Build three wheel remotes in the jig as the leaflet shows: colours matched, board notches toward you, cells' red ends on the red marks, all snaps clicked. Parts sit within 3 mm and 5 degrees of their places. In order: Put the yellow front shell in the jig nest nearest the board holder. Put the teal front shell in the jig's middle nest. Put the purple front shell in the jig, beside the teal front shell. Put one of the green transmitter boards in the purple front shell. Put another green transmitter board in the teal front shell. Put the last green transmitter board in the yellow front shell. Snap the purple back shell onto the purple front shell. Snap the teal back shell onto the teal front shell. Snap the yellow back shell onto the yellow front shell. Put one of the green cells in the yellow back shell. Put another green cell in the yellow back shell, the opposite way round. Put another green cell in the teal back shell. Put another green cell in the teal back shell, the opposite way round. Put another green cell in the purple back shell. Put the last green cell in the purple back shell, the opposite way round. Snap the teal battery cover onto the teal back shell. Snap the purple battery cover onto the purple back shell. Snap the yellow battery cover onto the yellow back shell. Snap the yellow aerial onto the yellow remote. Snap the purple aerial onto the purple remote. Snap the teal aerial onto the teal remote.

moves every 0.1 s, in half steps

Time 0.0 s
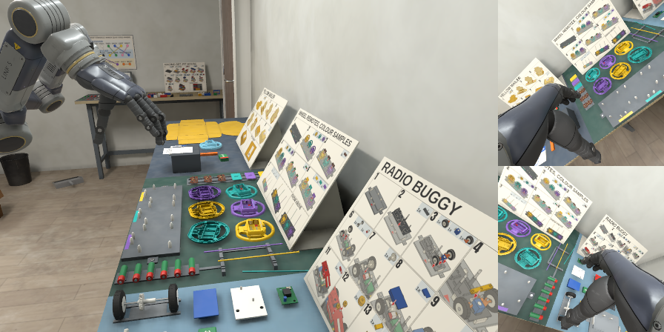C520 R442541407500600500600500505096t515488623i521606624m504606625r487607622l472604602e366541430 L401546514500600500400500495096t515512623i521394624m504394625r487393622l472396602e324541550

R497498497 L497498497
B502500500
B508500500
B517500500
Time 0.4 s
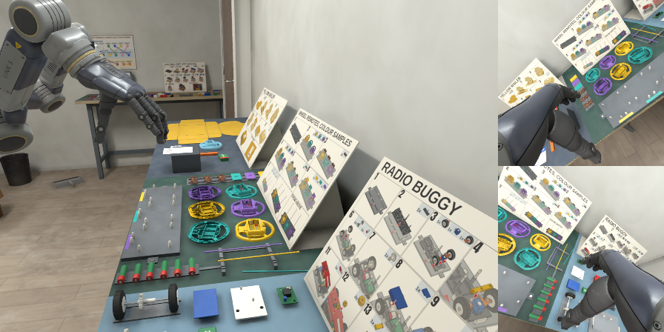C520 R444541407500600500600500505096t515488623i521606624m504606625r487607622l472604602e368541430 L402545514500600500400500495096t515512623i521394624m504394625r487393622l472396602e325541550

B525500500
B533500500
B539500501
B545501501
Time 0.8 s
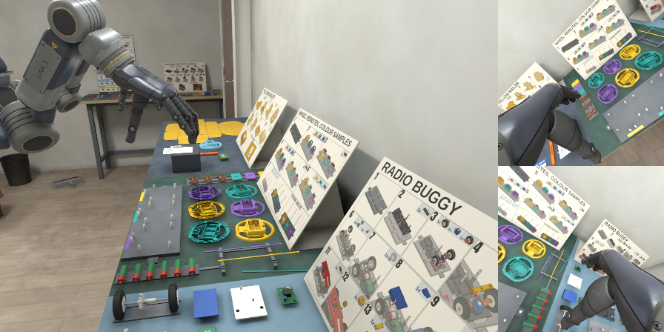C520 R460541408500600500600500505096t515488623i521606624m504606625r487607622l472604602e381541430 L418546515500600500400500495096t515512623i521394624m504394625r487393622l472396602e339541550

B550501500
B554500500
B556500501
B558500501
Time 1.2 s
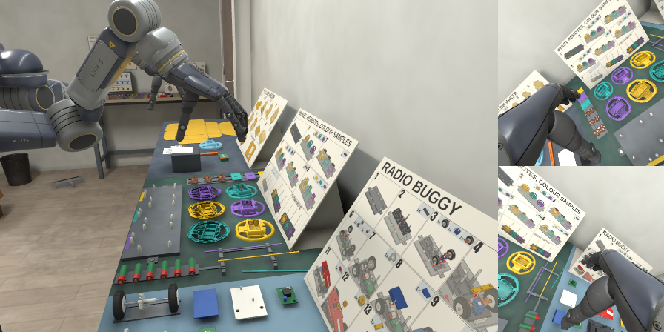C520 R484541410500600500600500505096t515488623i521606624m504606625r487607622l472604602e404541432 L441546517500600500400500495096t515512623i521394624m504394625r487393622l472396602e361541552

B558501500
B557501500
B555500500
B552500501
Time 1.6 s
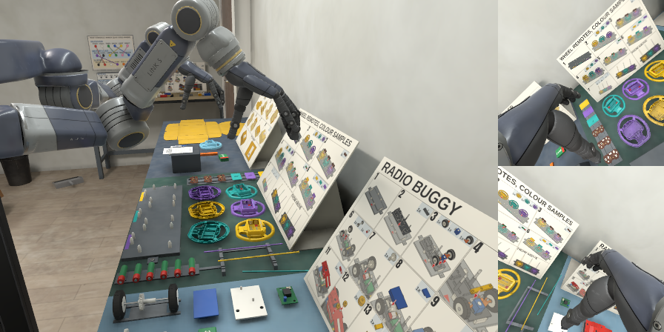C520 R508541412500600500600500505096t515488623i521606624m504606625r487607622l472604602e429541434 L466546518500600500400500494096t515512623i521394624m504394625r487393622l472396602e386541554

B547500501
B541500500
B535500500
B528501500
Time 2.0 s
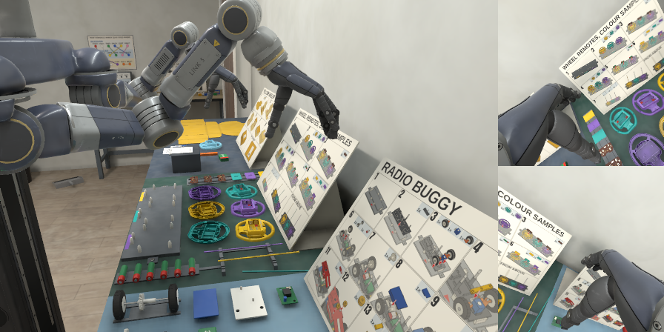C520 R525541413500600500600500506096t515488623i521606624m504606625r487607622l472604602e447541435 L483546519500600500400500494096t515512623i521394624m504394625r487393622l472396602e404541555

B520500500
B511500500
R495498497
B501500500
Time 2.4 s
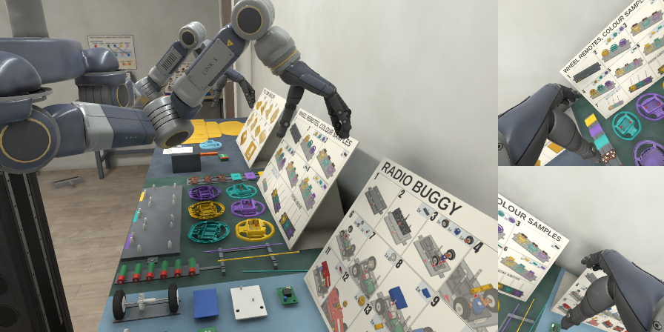C520 R529541413500600500600500506096t515488623i521606624m504606625r487607622l472604602e453541435 L487546520500600500400500494096t515512623i521394624m504394625r487393622l472396602e410541555

B502500500
L502500499 B503500500
B504500500
B505500500
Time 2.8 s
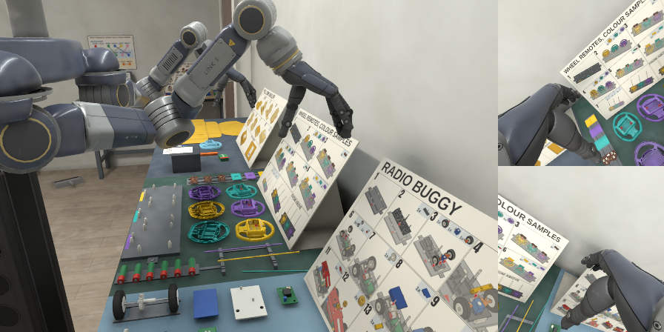C520 R531542413500600500600500506096t515488623i521606624m504606625r487607622l472604602e454541435 L489546520500600500400500494096t515512623i521394624m504394625r487393622l472396602e411541555

B506500500
B506500500
B507500500
B508500500
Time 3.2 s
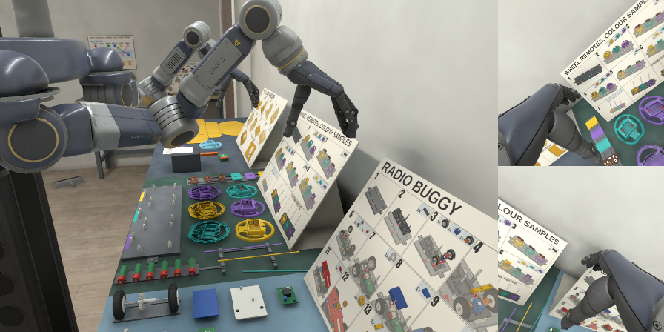C520 R533541414500600500600500506096t515488623i521606624m504606625r487607622l472604602e457541435 L491546520500600500400500494096t515512623i521394624m504394625r487393622l472396602e414541555

B509500500
B509500501
B510500501
B510500500
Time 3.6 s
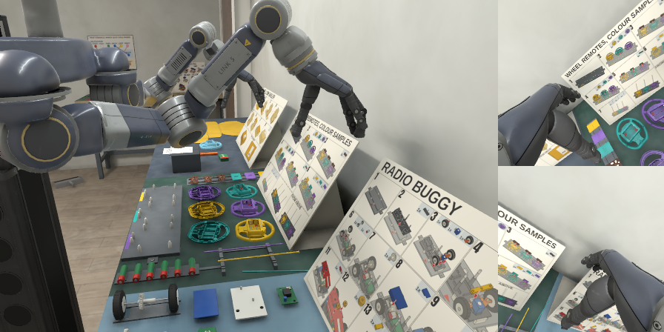C520 R538541414500600500600500506096t515488623i521606624m504606625r487607622l472604602e461541436 L495546520500600500400500494096t515512623i521394624m504394625r487393622l472396602e417541556

B510500500
B511500500
B511500500
B511500500
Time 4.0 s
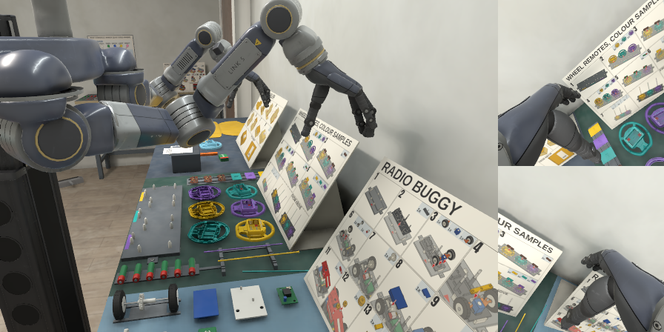C520 R542541414500600500600500506096t515488623i521606624m504606625r487607622l472604602e466541436 L500546521500600500400500494096t515512623i521394624m504394625r487393622l472396602e422541556

B510500500
B510501500
B510501500
B510500500
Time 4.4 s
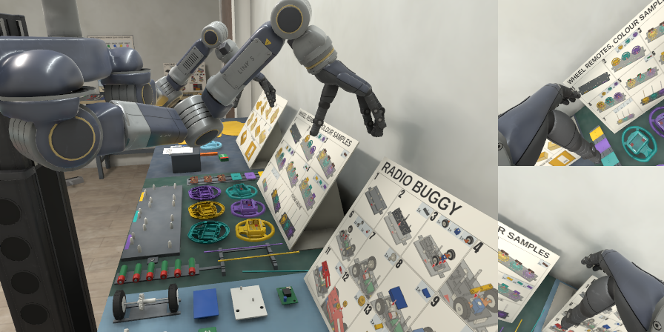C520 R547541415500600500600500506096t515488623i521606624m504606625r487607622l472604602e470541437 L504546521500600500400500494096t515512623i521394624m504394625r487393622l472396602e426541556

B509500500
B508500500
B508500500
B507500500
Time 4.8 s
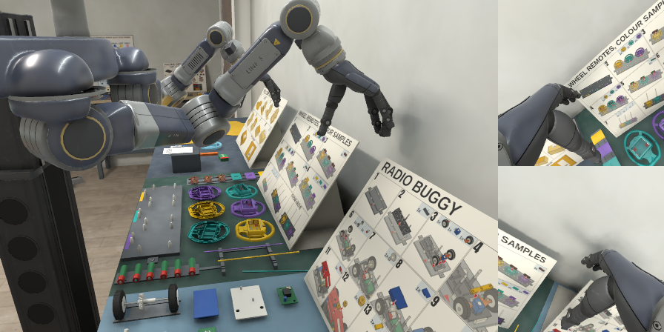C520 R550541415500600500600500506096t515488623i521606624m504606625r487607622l472604602e474541437 L508546521500600500400500494096t515512623i521394624m504394625r487393622l472396602e430541556

B506500500
B505500500
B505500500
B504500500
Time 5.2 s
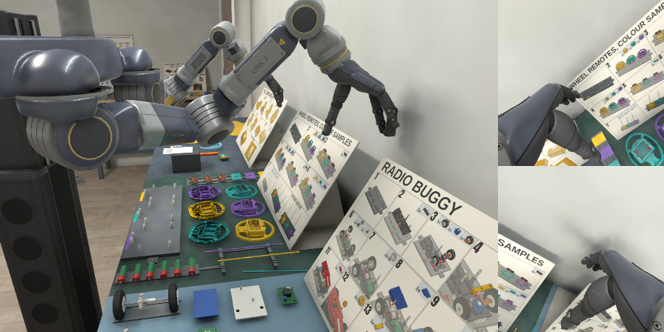C520 R553541415500600500600500506096t515488623i521606624m504606625r487607622l472604602e476541437 L510546521500600500400500494096t515512623i521394624m504394625r487393622l472396602e433541557

hold
hold
B501500500
hold
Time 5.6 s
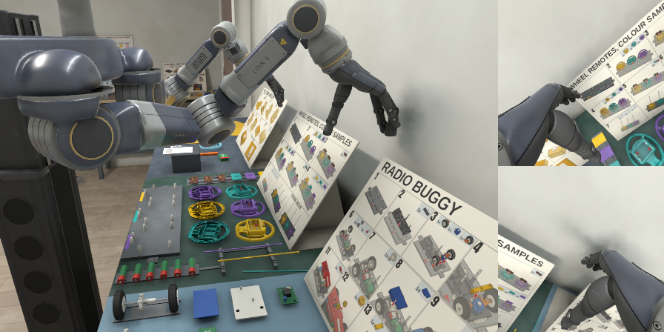C520 R553541415500600500600500506096t515488623i521606624m504606625r487607622l472604602e477541437 L510546522500600500400500494096t515512623i521394624m504394625r487393622l472396602e433541557

B502500500
B503500500
B504500500
B504500500
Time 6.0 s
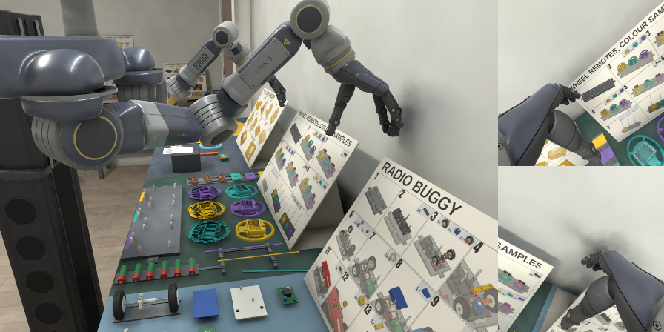C520 R555541415500600500600500506096t515488623i521606624m504606625r487607622l472604602e478541437 L512546522500600500400500494096t515512623i521394624m504394625r487393622l472396602e435541557

B504500500
B505500500
B505500500
B505500500
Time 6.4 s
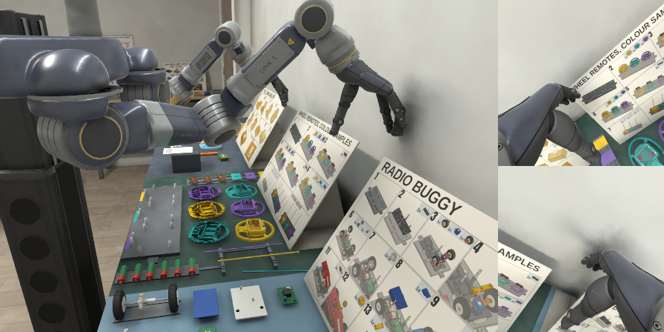C520 R557541415500600500600500506096t515488623i521606624m504606625r487607622l472604602e480541437 L514546522500600500400500494096t515512623i521394624m504394625r487393622l472396602e436541557

B504500500
B503500500
B503500500
hold
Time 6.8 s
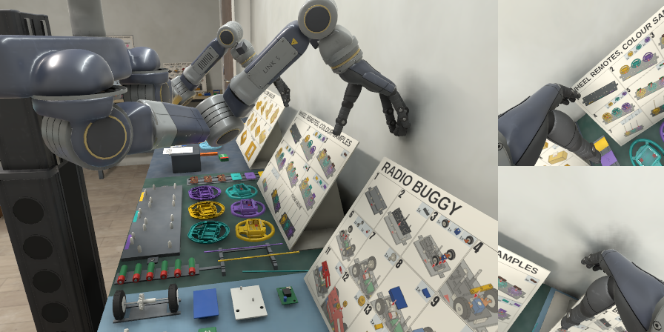C520 R558541415500600500600500506096t515488623i521606624m504606625r487607622l472604602e482541437 L515546522500600500400500494096t515512623i521394624m504394625r487393622l472396602e438541557

hold
hold
hold
Rm500502500
hold
Rm500503499
hold
hold
hold
hold
Rm500503499
hold
Rm500504499
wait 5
R499496498m500505500 L499496498
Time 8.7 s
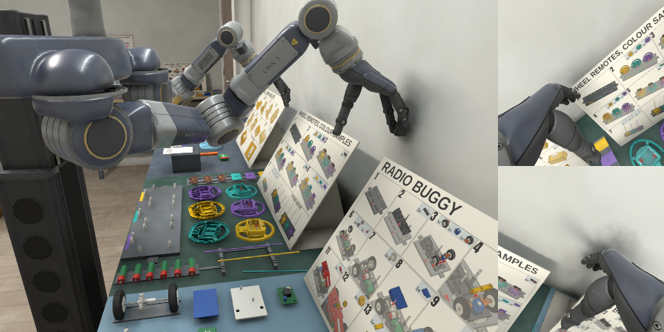C520 R558541415500600500600500506096t515488623i521606624m504606625r487607622l472604602e482541437 L515546522500600500400500494096t515512623i521394624m504394625r487393622l472396602e438541557

R499484498e500486500 L499484498e500486500
R499468498m500504499e500468500 L497468497e500468500
R497456497e502458499 L497458497e502460499
R497460497e502460499 L497460497e502462499
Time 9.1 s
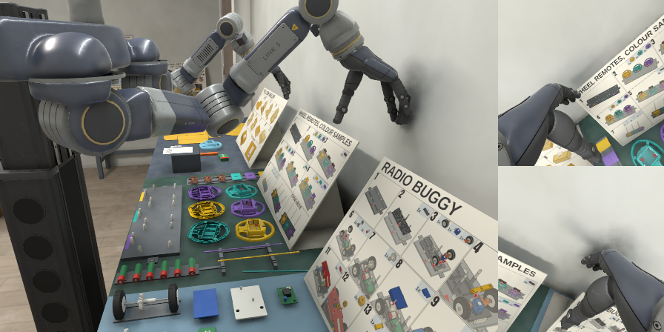C520 R558534415500600500600500506096t515488623i521606624m504607625r487607622l472604602e482535437 L515539522500600500400500494096t515512623i521394624m504394625r487393622l472396602e438535557

R500472497e500472500 L497472497e500472500
L499488498
R499496498
Rm501504499
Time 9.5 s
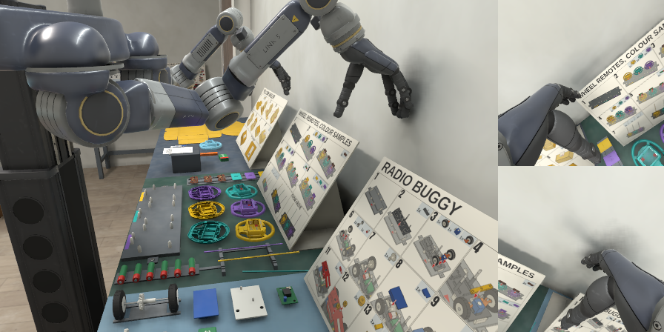C520 R558532415500600500600500506096t515488623i521606624m504607625r487607622l472604602e482532437 L516536522500600500400500494096t515512623i521394624m504394625r487393622l472396602e438531557

hold
hold
L497498497 B499501500
Rm501503499 B493503501
B483508503
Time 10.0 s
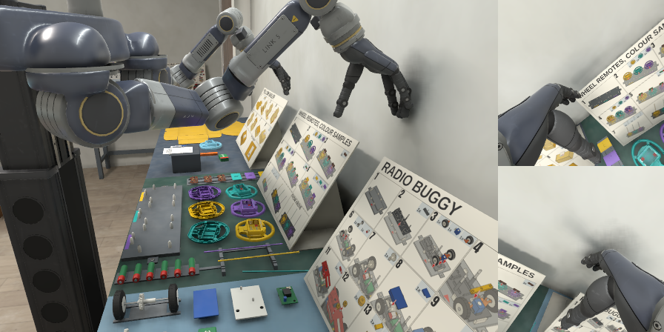C520 R557532416500600500600500506096t515488623i521606624m504608625r487607622l472604602e480531438 L515537522499600500400499494096t515512623i521394624m504394625r487393622l472396602e437531558

B473513506
Rm499498500 B463518508
Rm499497501 B455522509
B449525510
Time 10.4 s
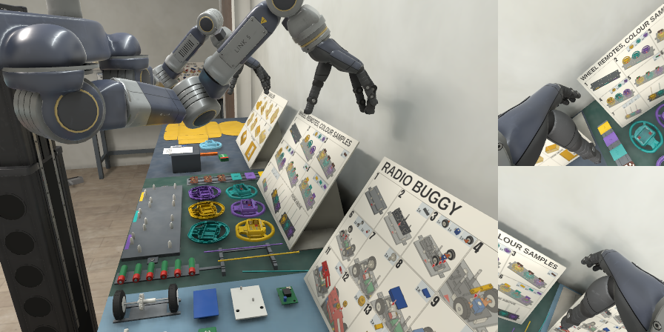C520 R541532426500600500600500508096t515488623i521606624m504608625r487607622l472604602e464531446 L497536531500600500400500492096t515512623i521394624m504394625r487393622l472396602e418531564

B445527511
B442528512
B441528512
B442527512
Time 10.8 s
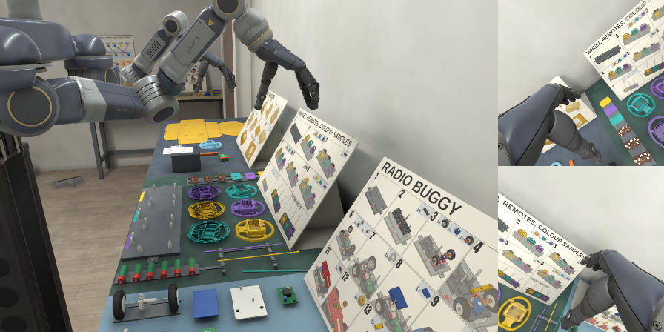C520 R516532441500600500599500511096t515488623i521606624m504606625r487607622l472604602e439531458 L468537544500600500401500488096t515512623i521394624m504394625r487393622l472396602e388531575

B445526511
B450524510
B457521509
B465517508
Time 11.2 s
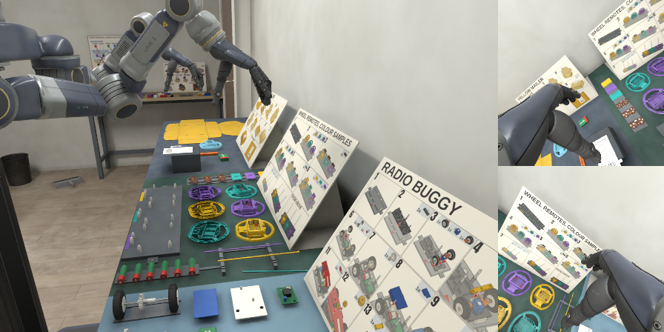C520 R492532453500600499599500515096t515488623i521606624m504606625r487607622l472604602e415531468 L441536555500600500401500485096t515512623i521394624m504394625r487393622l472396602e361531583

B475512505
B485507503
hold
hold
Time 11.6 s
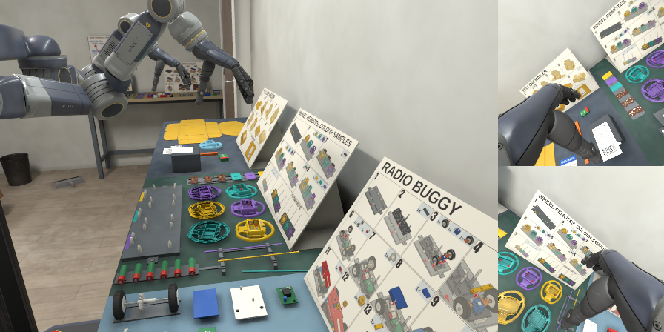C520 R484532457500600500599500516096t515488623i521606624m504606625r487607622l472604602e407531471 L432536558500600500401500484096t515512623i521394624m504394625r487393622l472396602e352531586

hold
hold
hold
hold
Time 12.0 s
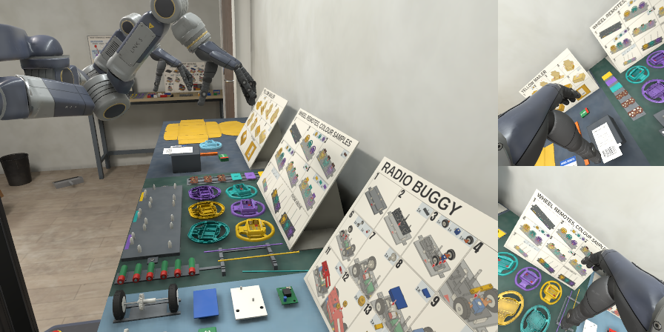C520 R485532457500600500599500516096t515488623i521606624m504606625r487607622l472604602e407531471 L433536558500600500401500484096t515512623i521394624m504394625r487393622l472396602e352531586

R497498497
hold
hold
hold
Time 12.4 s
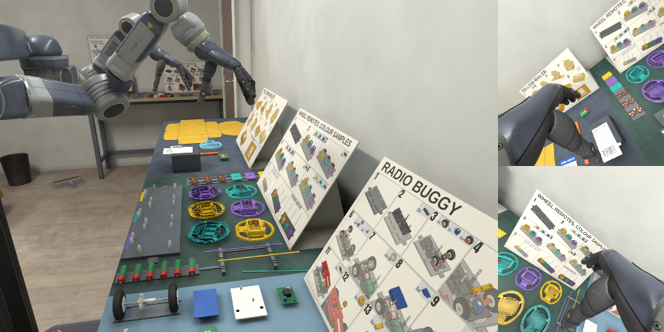C520 R485532457500600500599500516096t515488623i521606624m504606625r487607622l472604602e407531471 L433536558500600500401500484096t515512623i521394624m504394625r487393622l472396602e352531586

hold
Rr500497501
Ri501500500m501500500r500476499l501488505
Ri502500500m502500500r501442481l505457504
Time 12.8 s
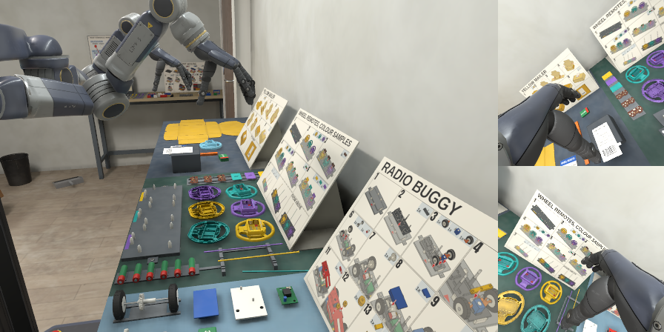C520 R485532457500600500599500516096t515488623i521606624m504606625r487598623l472601604e407531471 L432536558500600500401500484096t515512623i521394624m504394625r487393622l472396602e352531586

Ri502500500r502441455l507438480
Rr503464451l505452456
Rl503480459
hold
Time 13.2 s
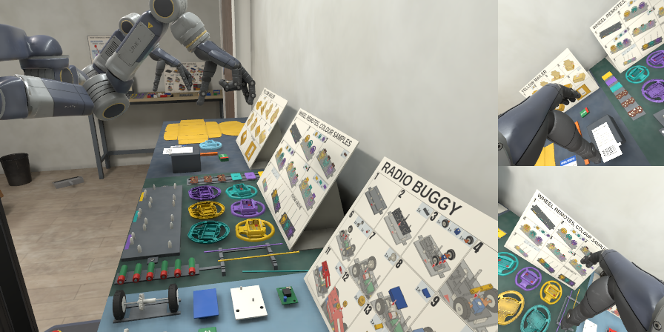C520 R485532457500600500599500516096t515488623i523606624m506606625r490539572l479538568e407531471 L433536558500600500401500484096t515512623i521394624m504394625r487393622l472396602e352531586

Rr500500497l500501492
R497506500t500505501i500491501m500494500r500501496 L500506497t500495501i500505501m500506500r500506500l500504502
R492528506500498500500t500512501i500485501m500488500r500501496 L509528498t500489501i500512501m500512500r500512500l500509505
R488554513500496500500t500512501i501487500m500488500 L519552497t500488501i500513501m500512500r500512500
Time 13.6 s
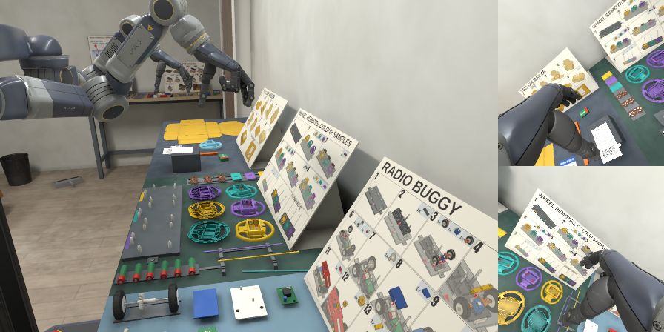C520 R485535457500600500599500516089t515494624i523596626m506600625r490540567l478539560e406533471 L433539558500600500401500484091t515506624i521401626m504400625r488400622l472400605e352533585

R484578519500496500500t500513500i501489500m500488500 L529572497t500487500i500511500m500512500r500512500l500506503
R483592523500494500500t500512500i500488500m500488500 L533586496t500488500i500511500m500512500r500512500l501509503e499552490
R481596524502494499500t500513500i500487500m500488500e452566502 L533592496t500488500i500511500m500512500r500512500l501510502e498552486
R480596525502494499500t500512500i500488500m500488500e449564499 L534594497t500488500i500511500m500512500r500512500l500511501e501554483
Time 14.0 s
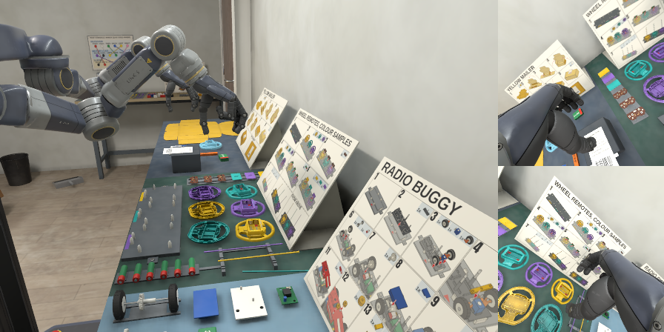C520 R482554463500600500598500520057t515510624i524580625m506584625r490540566l478539560e397547472 L441557558499600499401499484059t515491624i521417626m504416625r488416622l473412609e353544583

R480598525500494500500t500511500i500488500m500488500e451564492 L534594497t500489500i500512500m500512500r500512500l500512500e503554482
R481598524500494500500t500510500i500488500m500488500 L534592497t500490500i500510500m500511500r500510500l500512500e504552480
R481598524500494500500t500509500i500488500m500488500 L533586496t500493500m500505500r500505500l500505500e506548479
R480598525500494500500t500510500i500495500m500488500 L529578497t500498500m500503500r500503500l500504500e504540480
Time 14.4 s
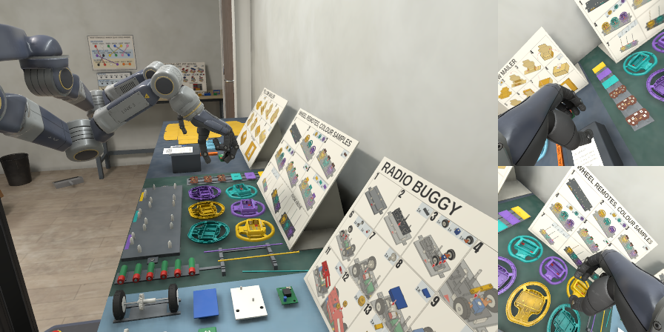C520 R478575469500600500597500525029t515523624i524565626m506569626r490540566l478539560e387561469 L448578558499600499401499484034t515478625i521429626m504429625r488428622l473426609e354555579

R481598527t500510500i500496500m500494500 L521560497502502499500i500502500e503530485
R481596524502496499500t500504500m500496500 L513540497t500494498i500505499m500503499e502520490
R483592523502494499500t500504500 L506518498t500498500i500500499m500501500
R486580520500494500500t500504499i499497499m500496499l501500499 Li500499500
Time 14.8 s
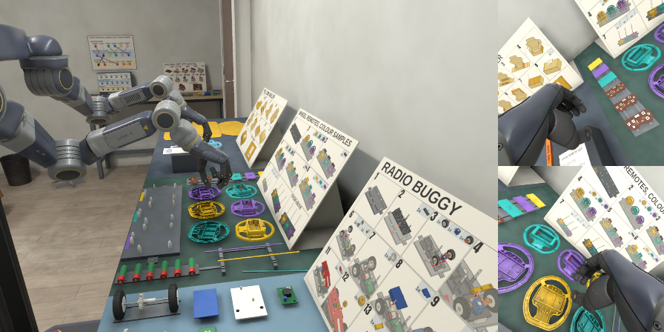C520 R474596474500600500596500528016t515531625i524561626m506562626r490540566l478539560e377572463 L452587558500600500401500485027t515474624i521433625m504431625r488430622l473427609e355559577

R486562515t500502500i499500500m501499500
R489542509i500501500 Lm500499500
R495518504502498499500m500501500
hold
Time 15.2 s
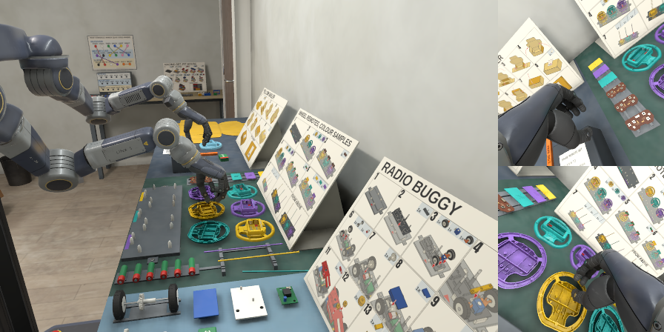C520 R472606477500600500595500530013t515533625i524561625m507560626r490540566l479539559e374577459 L452587558500600500401500485030t515476624i521431625m504430625r488430622l473427609e355559577

hold
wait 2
R497498497 L497498497
R496498495 L496496495
hold
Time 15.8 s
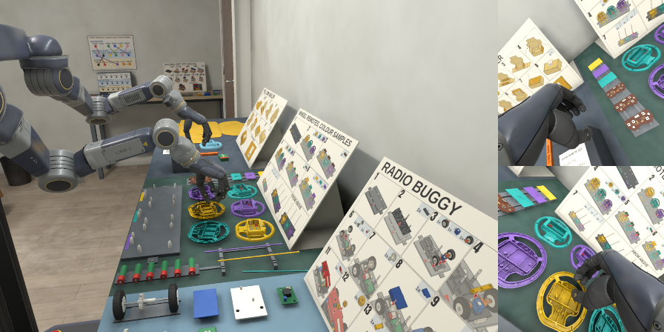C520 R472606477500600500595500531014t515533625i524561625m506561625r490540566l479539559e374577459 L452587558500600500401500485031t515476624i521431625m504430625r488430622l473427609e354559577

R497498497
hold
R499498498
hold
Re511516482
Re520530462
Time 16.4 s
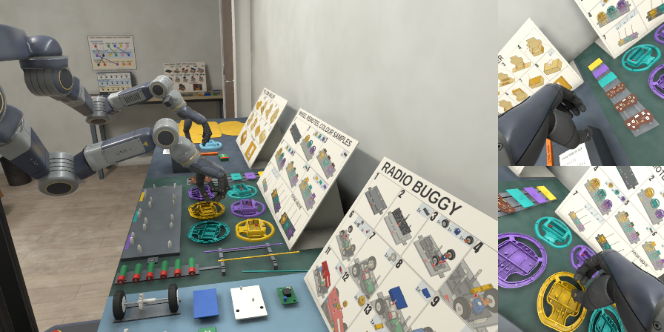C520 R472606477500600500595500531014t515533625i524561625m506561625r490540566l479539559e375578457 L452587558500600500401500485031t515476624i521431625m504430625r488430622l473427609e354559577

Re524534454
Re525530455
Re523526456
R499498498e525522458
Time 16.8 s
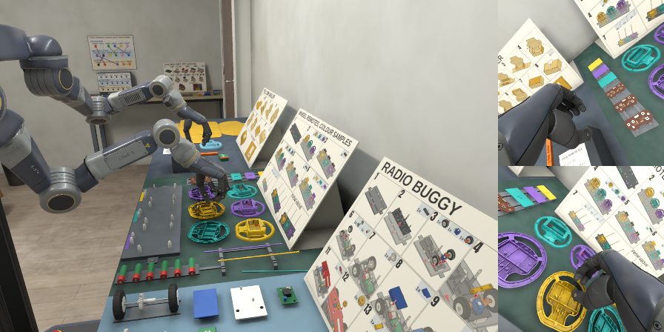C520 R472606477500600500595500531014t515533625i524561625m506561625r490540566l479539559e379585447 L452587558500600500401500485031t515476624i521431625m504430625r488430622l473427609e354559577

Re526518459
Re526516462
Re524512464
Re524510464
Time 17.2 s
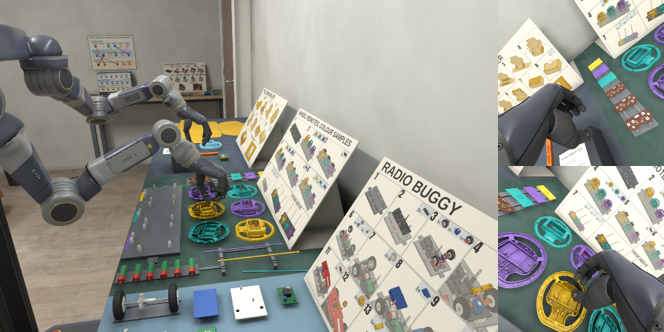C520 R472606477500600500595500531014t515533625i524561625m506561625r490540566l479539559e384589439 L452587558500600500401500485031t515476624i521431625m504430625r488430622l473427609e354559577

Re521506472
hold
hold
hold
